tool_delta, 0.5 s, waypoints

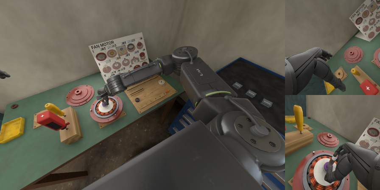R -225 454 296, -25 94 -23, -68 0 73, 23, tips 13 15 91, 13 64 92, 5 36 62, -8 34 55, -17 33 50. L -444 218 202, 0 100 0, 46 0 -89, 81, tips 13 10 103, 18 -89 104, 3 -90 105, -11 -90 102, -24 -88 86. Base. Camera 565, 0 80 60, 100 0 0

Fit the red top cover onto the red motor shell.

R515501458500500500500t500500500i500500500m500500500r500500500l500500499 L500500500
